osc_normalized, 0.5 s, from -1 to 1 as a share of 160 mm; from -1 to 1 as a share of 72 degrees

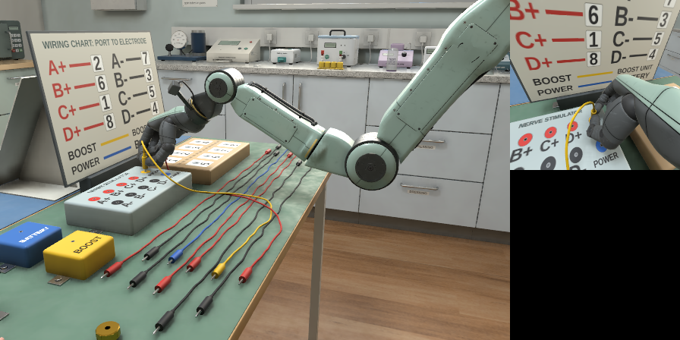R 785 50 785, 31 43 -85, 82 -57 1, 0, tips 21 43 129, 24 67 131, 8 54 76, -13 52 68. Base. Camera 235 881 1084, 31 -90 -30, -94 -33 1

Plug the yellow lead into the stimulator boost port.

[-0.005, -0.004, -0.033, -0.018, 0.011, 0.000, 1.00, 0.000, 0.000, 0.000, 0.000, 0.000, 0.000, 0.000, 0.000, 0.000, 0.000, 0.000, 0.000, 0.000, 0.000, 0.000]
